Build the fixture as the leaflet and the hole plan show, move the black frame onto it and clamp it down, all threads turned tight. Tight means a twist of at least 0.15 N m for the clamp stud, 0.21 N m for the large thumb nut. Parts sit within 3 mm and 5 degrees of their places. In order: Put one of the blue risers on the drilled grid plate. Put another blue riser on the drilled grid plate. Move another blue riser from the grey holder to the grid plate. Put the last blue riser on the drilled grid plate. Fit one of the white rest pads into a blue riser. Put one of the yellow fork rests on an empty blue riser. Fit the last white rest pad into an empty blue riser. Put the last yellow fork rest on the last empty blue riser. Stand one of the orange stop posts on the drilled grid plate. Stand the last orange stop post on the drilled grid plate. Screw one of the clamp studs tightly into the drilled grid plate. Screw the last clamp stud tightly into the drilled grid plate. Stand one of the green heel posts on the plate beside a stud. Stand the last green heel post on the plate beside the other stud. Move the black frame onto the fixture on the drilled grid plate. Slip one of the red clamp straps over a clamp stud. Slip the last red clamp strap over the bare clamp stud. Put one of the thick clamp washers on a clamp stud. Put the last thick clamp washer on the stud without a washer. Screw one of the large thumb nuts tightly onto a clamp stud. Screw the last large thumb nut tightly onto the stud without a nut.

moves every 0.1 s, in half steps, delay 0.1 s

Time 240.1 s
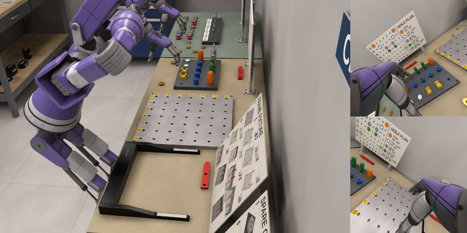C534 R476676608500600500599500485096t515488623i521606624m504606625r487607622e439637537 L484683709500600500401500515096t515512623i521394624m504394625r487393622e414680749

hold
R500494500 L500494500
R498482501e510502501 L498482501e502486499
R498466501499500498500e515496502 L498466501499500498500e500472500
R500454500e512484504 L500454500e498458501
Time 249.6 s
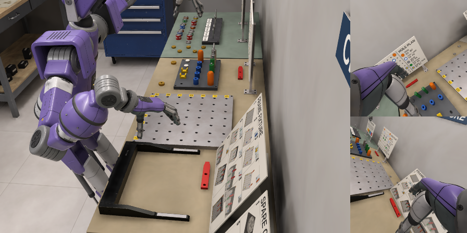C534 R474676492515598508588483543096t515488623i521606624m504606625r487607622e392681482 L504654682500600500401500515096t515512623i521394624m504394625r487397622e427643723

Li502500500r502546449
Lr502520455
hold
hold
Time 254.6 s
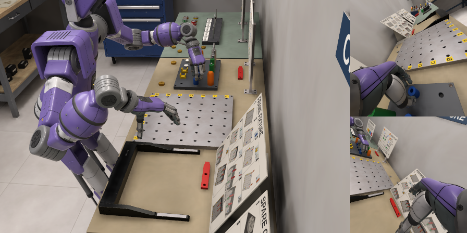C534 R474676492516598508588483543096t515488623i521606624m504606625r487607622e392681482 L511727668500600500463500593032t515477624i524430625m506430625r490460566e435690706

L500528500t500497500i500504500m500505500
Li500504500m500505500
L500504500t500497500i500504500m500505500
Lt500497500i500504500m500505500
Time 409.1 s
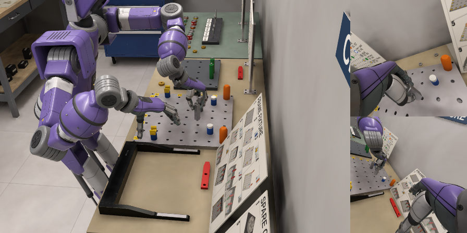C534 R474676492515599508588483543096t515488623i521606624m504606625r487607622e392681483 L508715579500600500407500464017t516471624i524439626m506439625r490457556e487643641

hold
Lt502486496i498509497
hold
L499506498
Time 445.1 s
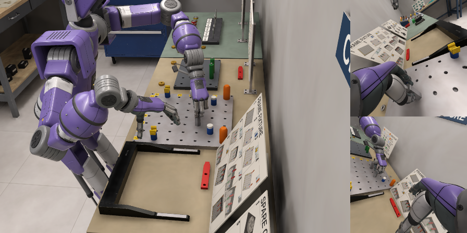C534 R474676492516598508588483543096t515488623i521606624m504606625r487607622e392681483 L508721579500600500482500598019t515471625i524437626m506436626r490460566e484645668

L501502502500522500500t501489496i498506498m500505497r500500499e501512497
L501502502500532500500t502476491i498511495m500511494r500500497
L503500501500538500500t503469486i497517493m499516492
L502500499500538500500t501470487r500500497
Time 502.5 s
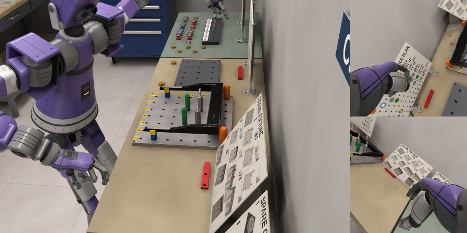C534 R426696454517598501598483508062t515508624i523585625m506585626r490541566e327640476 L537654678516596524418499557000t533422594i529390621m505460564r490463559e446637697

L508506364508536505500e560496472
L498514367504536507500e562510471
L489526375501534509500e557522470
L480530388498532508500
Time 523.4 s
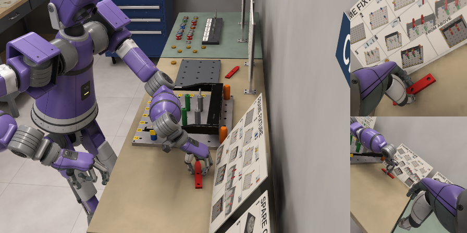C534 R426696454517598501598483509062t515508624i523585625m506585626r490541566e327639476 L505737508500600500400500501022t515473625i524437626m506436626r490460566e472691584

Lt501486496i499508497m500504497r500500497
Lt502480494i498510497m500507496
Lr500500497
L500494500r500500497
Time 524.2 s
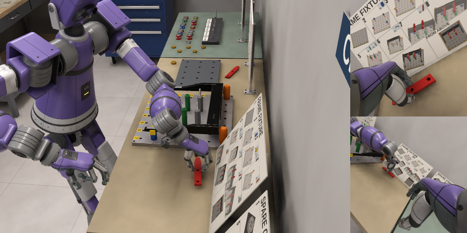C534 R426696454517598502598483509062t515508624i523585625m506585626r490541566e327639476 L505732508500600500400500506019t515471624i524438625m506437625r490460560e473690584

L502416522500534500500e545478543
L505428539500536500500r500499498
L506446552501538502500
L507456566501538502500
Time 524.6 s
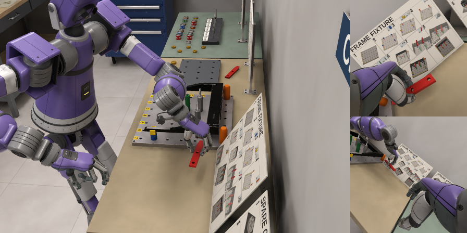C534 R426696454517598502598483509062t515508624i523585625m506585626r490541566e327639476 L506716514501600500405501530019t515471624i524438625m506437625r490458558e482687594

L509454576500540500500r500499499
L508454582501540502500
L509454579501538502500
L509458579501538502500
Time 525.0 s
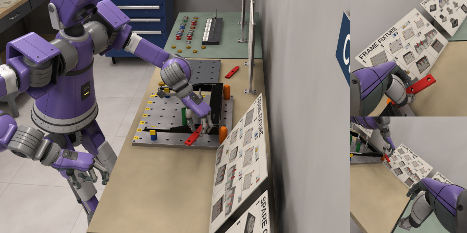C534 R426696454517598502598483509062t515508624i523585625m506585626r490541566e327639476 L507706530501600500418500557019t515471624i524438625m506437625r490457556e488685613

L508460582501538502500
L510466581499538503500
L510470581499538503500
L509478584501538502500
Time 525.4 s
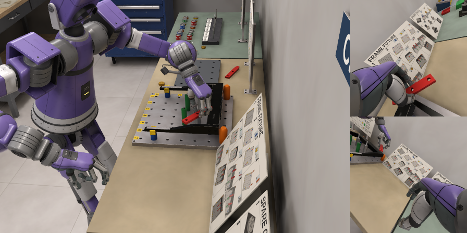C534 R426696454517598502598483508062t515508624i523585625m506585626r490541566e327639476 L509698548500600500437500578019t515471624i524438625m506437625r490457556e491681633

L508484586500540500500
L510490590500540500500
L513496593501538502500
L511502591499536503500
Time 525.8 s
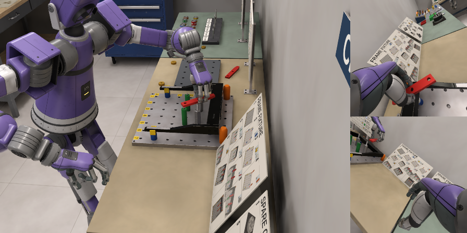C534 R426696454517598502598483509062t515508624i523585625m506585626r490541566e327639476 L511695567501600500463500593019t515471624i524438625m506437625r490457556e487674655

L510508590499538503500
L511512591501538502500
L511514591501538502500
L510514590500538500500
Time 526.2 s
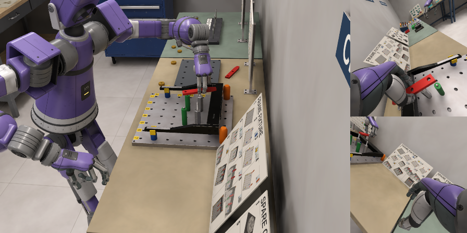C534 R426696454517598502598483508062t515508624i523585625m506585626r490541566e327639476 L513697587500600500491500600019t515471624i524438625m506437625r490457556e479666672

L509516584500536500500
L506526560500528500500
L503532531501520502500
L502524511503512501500
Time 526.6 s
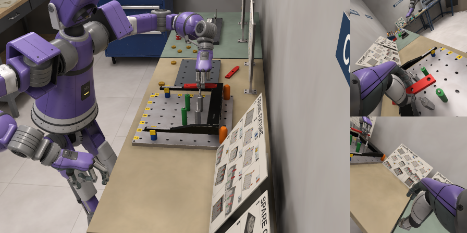C534 R426696454517598502598483508062t515508624i523585625m506585626r490541566e327639476 L514702602500600499514501599019t515471624i524438625m506437625r490457556e473658680

hold
hold
hold
L497500507500496500500
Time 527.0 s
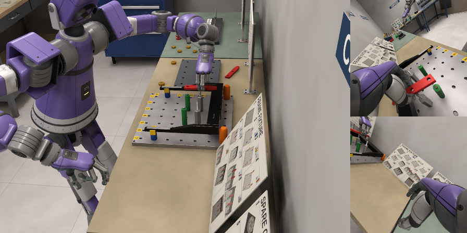C534 R426696454517598502598483508062t515508624i523585625m506585626r490541566e327639476 L514704602500600500518500598019t515471624i524438625m506437625r490457556e473660680

L495504515
L496510517500496500500
L499514510
L500518504
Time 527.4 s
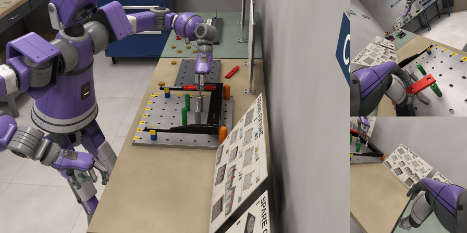C534 R426696454517598502598483508062t515508624i523585625m506585626r490541566e327639476 L514705605500600500515500599019t515471624i524438625m506437625r490457556e471657682

L498524501
L500524500
L500524500
L500524500
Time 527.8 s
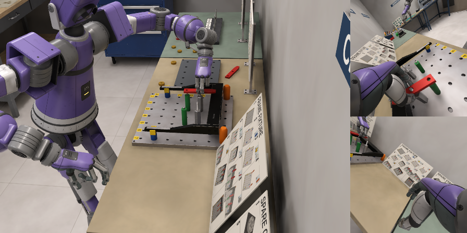C534 R426696454517598502598483508062t515508624i523585625m506585626r490541566e327639476 L514710605500600500515500599019t515471624i524438625m506437625r490457556e471657682

L500524500
L500514500
L500504500
hold
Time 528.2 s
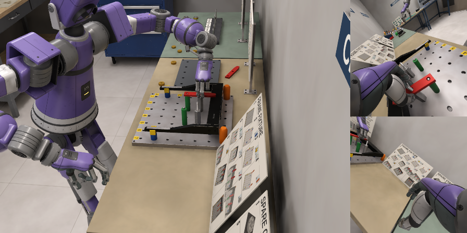C534 R426696454517598502598483508062t515508624i523585625m506585626r490541566e327639476 L514714605500600500515500599019t515471624i524438625m506437625r490457556e471659682

hold
Lt502491498i499505499m500504499
Lt501500500i500501500m500501500
Lt500501500i500499500m500499500
Lt500501500i500498500m500498500
Lt500502500i500497500m500497500
Lt500502500i500497500m500497500
Lt500507500i500492500m500493500r500501503
Lt500505500r500501505
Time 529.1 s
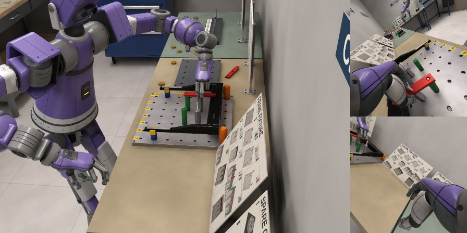C534 R426696454517598502598483509062t515508624i523585625m506585626r490541566e327639476 L514714605500600500515500599027t515475624i524434626m507433625r490457556e471659682

Lt500503500r500501505
Lr500501505
Lr500501505
Lr500501504
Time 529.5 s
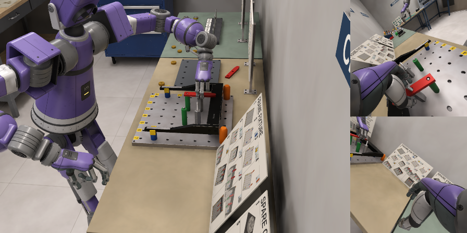C534 R426696454517598502598483509062t515508624i523585625m506585626r490541566e327639476 L514714605500600500515500599036t515479624i524427626m507428625r490459563e471659682

L500490500500498500500
L500472500500494500500
L510466505500488500500
L529474513500476500500
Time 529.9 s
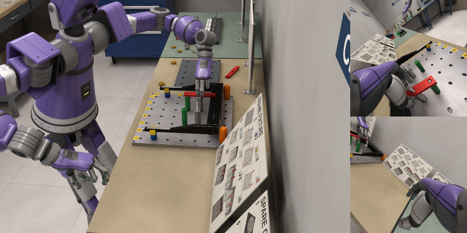C534 R426696454517598502598483508062t515508624i523585625m506585626r490541566e327639476 L514710605500600500512500599036t515479624i524427626m507428625r490460566e471657682

L548488520500468500500
L559496527500464500500
L563500530500464500500
L560500529500464500500
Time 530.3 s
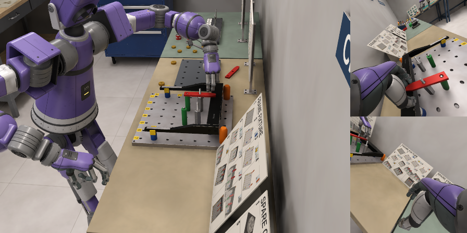C534 R426696454517598502598483508062t515508624i523585625m506585626r490541566e327639476 L525708610500600500488500599036t515479624i524427626m507428625r490460566e470654683

L554500530500464500500
L544498534501462497500
L538498543501462497500
L532500556500464500500
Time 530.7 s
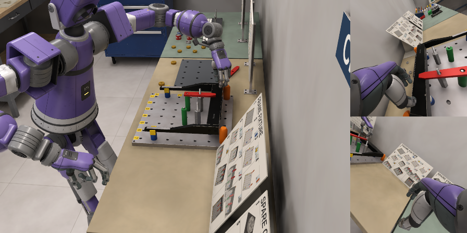C534 R426696454517598502598483509062t515508624i523585625m506585626r490541566e327639476 L535708618500600500461500592036t515479624i524427626m507428625r490460566e470653684

L524500558500468500500
L514498550502474499500
L506498534502484499500
L501500513500494500500
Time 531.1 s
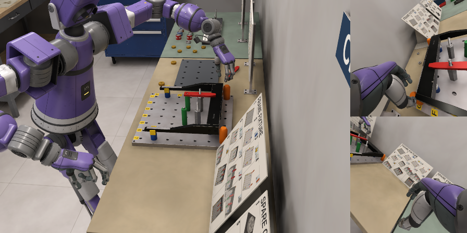C534 R426696454517598502598483508062t515508624i523585625m506585626r490541566e327639476 L540707629500600500442500581036t515479624i524427626m507428625r490460566e467643687

hold
hold
B500500501
L500500500 B502503509
B505508524
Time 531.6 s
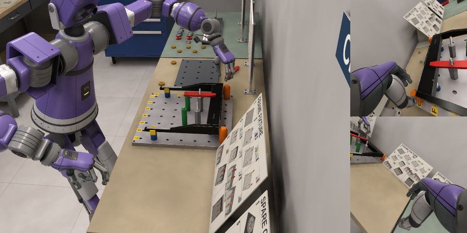C534 R426696454517598502598483509062t515508624i523585625m506585626r490541566e327639476 L540707630500600500440500580036t515479624i524427626m507428625r490460566e466641687

B509513540
B512518554
B514521563
B514522566
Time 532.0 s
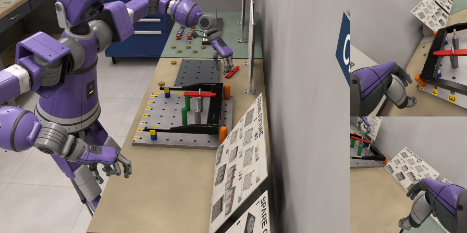C534 R446696462517598504597483519062t515508624i523585625m506585626r490541566e345639473 L540707649500600500432500573036t515479624i524427626m507428625r490460566e460641698

B514522566
B513520561
B511517552
B508512538
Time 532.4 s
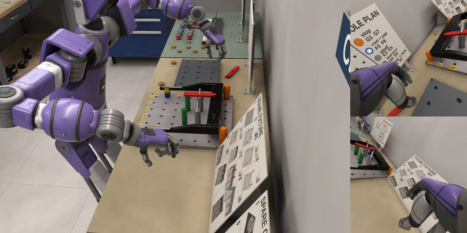C534 R479696481516599507591483538062t515508624i523585625m506585626r490541566e379639472 L534707683500600500419500558036t515479624i524427626m507428625r490460566e446641715

B504507523
hold
hold
hold
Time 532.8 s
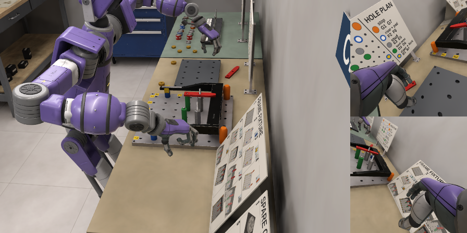C534 R491696490515599508588483545062t515508624i523585625m506585626r490541566e391639473 L530708696500600500415500552036t515479624i524427626m507428625r490460566e440641721

hold
hold
hold
hold
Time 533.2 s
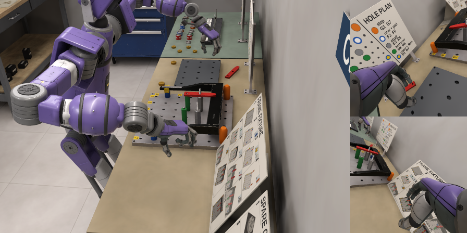C534 R490696490515599508588483545062t515508624i523585625m506585626r490541566e391639473 L530707696500600500415500552036t515479624i524427626m507428625r490460566e440641721

L519514507
L543528516
L560540524
L569544528
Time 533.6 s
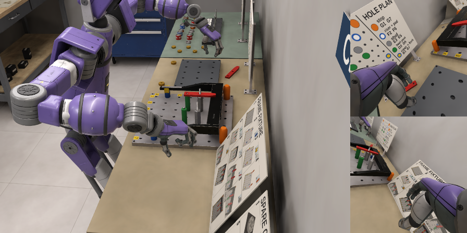C534 R490696490515598508588483545062t515508624i523585625m506585626r490541566e391639473 L534710697500600500415500552036t515479624i524427626m507428625r490460566e443650720

L572550522
L571554513
L568558503
L563556496
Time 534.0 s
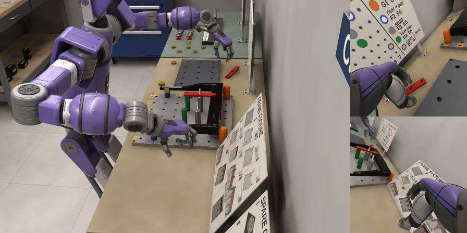C534 R490696490515598508588483545062t515508624i523585625m506585626r490541566e391639473 L549721702499600499415500552036t515479624i524427626m507428625r490460566e457671710

L551548495
L536538494
L518520498503500498500
hold
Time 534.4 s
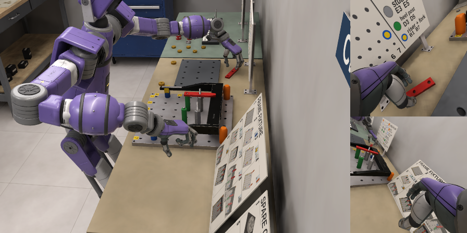C534 R491696490515599508588483545062t515508624i523585625m506585626r490541566e391639473 L560732701499600499415500552036t515479624i524427626m507428625r490460566e471676698

hold
hold
L501512502500502500500t500498500i500504500m500502500
L501522502t500495500i500506500m500505500
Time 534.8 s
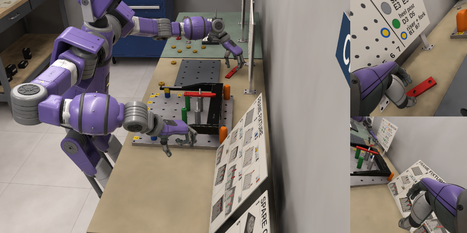C534 R490696490515598508588483545062t515508624i523585625m506585626r490541566e391639473 L561732701500600500415500552036t515479624i524427626m507428625r490460566e471676698

L500524500i500506500
L501522502t500496500i500506499m500505500
L500514500t500497500i500506500m500505500
Lt500497500i500506500m500505500
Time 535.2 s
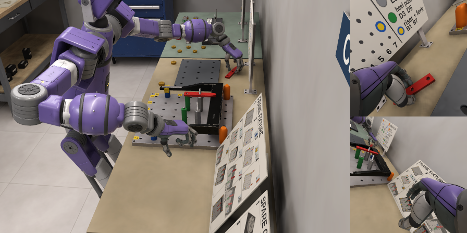C534 R490696490515598508588483545062t515508624i523585625m506585626r490541566e391639473 L561737701500600500415500553026t515474624i524434626m507433625r490460566e473677695

Lt500496500i500505500m500505500
Lt500501500i499500500m500505500
L498504501t500496499i499503499m500501499
Lt501488497i499506498m499504498r500500498
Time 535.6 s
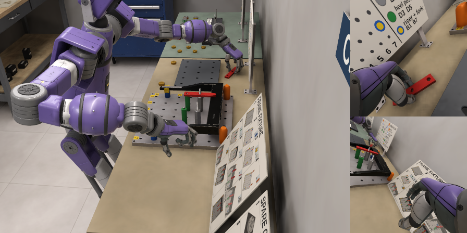C534 R490696490515598508588483545062t515508624i523585625m506585626r490541566e391639473 L561737701500600500415500553022t515474625i524437626m507438626r490460566e473677695

Lt502481495i499510497m499506497r500500497
Lt502480495m499508497
L498496501i498511497r500500497
L497486499m500509497r500500497
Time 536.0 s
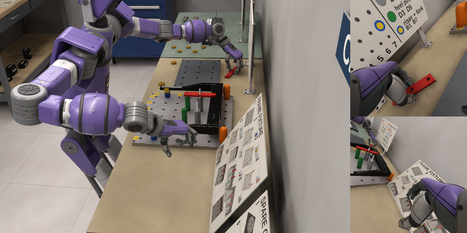C534 R490696490515598508588483545062t515508624i523585625m506585626r490541566e391639473 L561738701500600500415500553019t515472624i524438626m506438625r490460563e473677695

L495468489500506500500
L489452471500512500500r500500497
L477448446500518500500e469488533
L465448420500524500500e464488536
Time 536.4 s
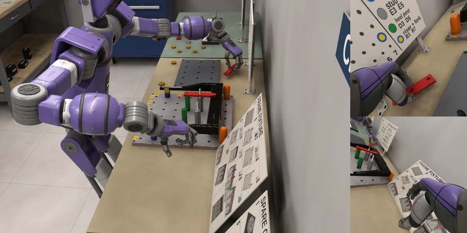C534 R491696490515598508588483545062t515508624i523585625m506585626r490541566e391639473 L559730697500600501419500558019t515472624i524438626m507438625r490459559e470676698

L461450409498526501500m499508496r500499498e468490529
L460450407498526501500e479490520
L460448407498526501500
L462450408498526501500t501481494r500499499
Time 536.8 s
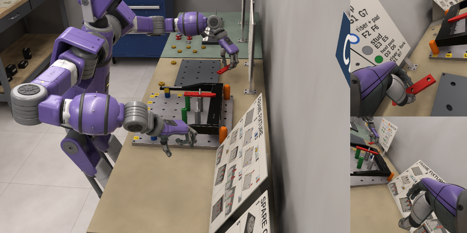C534 R490696490515598508588483545062t515508624i523585625m506585626r490541566e391639473 L551719678500600501431500573019t515472624i524438626m506438625r490459557e464674705

L462452408498526501500
L461454406498526501500
L460456405498526501500
L460460405498526501500
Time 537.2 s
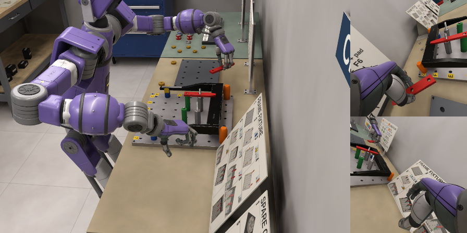C534 R490696490515598508588483545062t515508624i523585625m506585626r490541566e391639473 L542709657500600501446500584019t514472624i524438626m506438625r490458556e464673705

L459466403498526501500
L458472401498526501500
L457476400498526501500
L459480399500526500500
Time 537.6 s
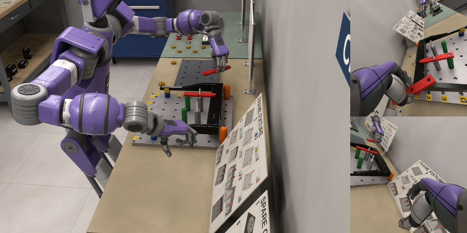C534 R490696490515599508588483545062t515508624i523585625m506585626r490541566e391639473 L533702636500600500464500593019t514472624i524438626m506438625r490458556e469674701

L458486397500526500500e539510457
L458490397498526501500e539510453
L456496398498526501500
L457500400500524500500
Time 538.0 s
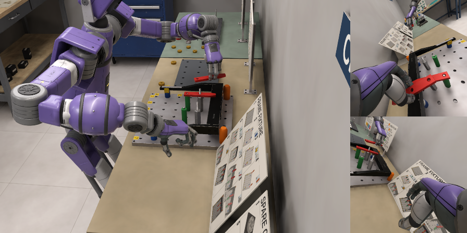C534 R490696490515599508588483545062t515508624i523585625m506585626r490541566e391639473 L524699614500600500483500599019t514472624i524438626m506438625r490458556e477677691

L458500401500524500500
L456500398498526501500
L458502401498524501500
L460506405500524500500
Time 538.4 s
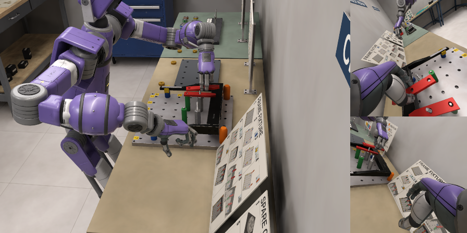C534 R490696490515599508588483545062t515508624i523585625m506585626r490541566e391639473 L515700591500600500502500600019t514472624i524438626m506438625r490458556e485680677

L473516432499520498500
L484526463497514499500
L492520486498506501500
hold
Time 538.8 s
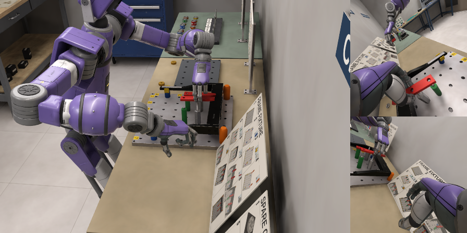C534 R490696490515599508588483545062t515508624i523585625m506585626r490541566e391639473 L510704579500600500515500599019t514472624i524438626m506438625r490458556e489683665

hold
L500500500
L500502500
L500508500
L499514498
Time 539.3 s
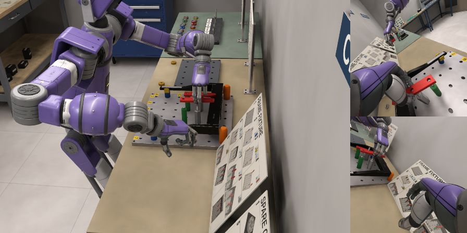C534 R490696490515598508588483545062t515508624i523585625m506585626r490541566e391639473 L510704578500600500515500599019t514472624i524438626m506438625r490458556e489683664

L499520498
L500522500
L500524500
L500524500
